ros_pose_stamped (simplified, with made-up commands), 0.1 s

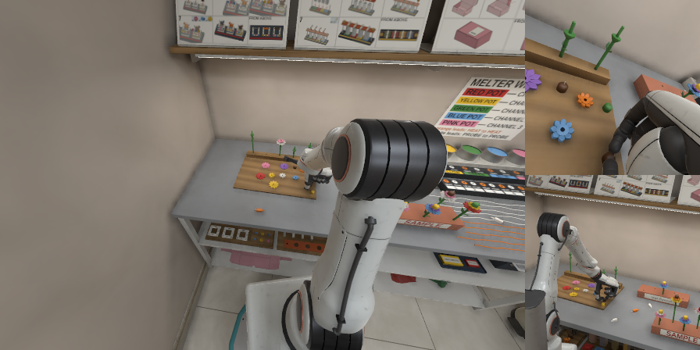R 590 -170 14, 0 0 -100, 68 -73 0, 3, tips 25 48 155, 26 81 157, 9 64 89, -14 60 80, -31 59 72. Base. Camera 22 147 689, 70 -8 -71, -12 -99 0
pose: {position: {x: 0.5896, y: -0.1701, z: 0.0143}, orientation: {x: -0.930, y: -0.366, z: 0.002, w: 0.001}}
gripper: {position: 0.0030}
thumb: {thumb_x: 0.0246, thumb_y: 0.0480, thumb_z: 0.1549}
index: {index_x: 0.0261, index_y: 0.0808, index_z: 0.1575}
middle: {middle_x: 0.0090, middle_y: 0.0637, middle_z: 0.0892}
ring: {ring_x: -0.0141, ring_y: 0.0598, ring_z: 0.0796}
little: {little_x: -0.0312, little_y: 0.0594, little_z: 0.0725}
base: {forward: 0.0000, left: 0.0000, turn_left: 0.000}

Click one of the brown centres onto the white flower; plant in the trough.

pose: {position: {x: 0.5915, y: -0.1702, z: 0.0254}, orientation: {x: -0.930, y: -0.366, z: 0.001, w: 0.001}}
gripper: {position: 0.0000}
thumb: {thumb_x: 0.0255, thumb_y: 0.0566, thumb_z: 0.1509}
index: {index_x: 0.0278, index_y: 0.0725, index_z: 0.1536}
middle: {middle_x: 0.0091, middle_y: 0.0641, middle_z: 0.0888}
ring: {ring_x: -0.0143, ring_y: 0.0605, ring_z: 0.0790}
little: {little_x: -0.0307, little_y: 0.0595, little_z: 0.0724}
base: {forward: 0.0002, left: 0.0001, turn_left: 0.000}
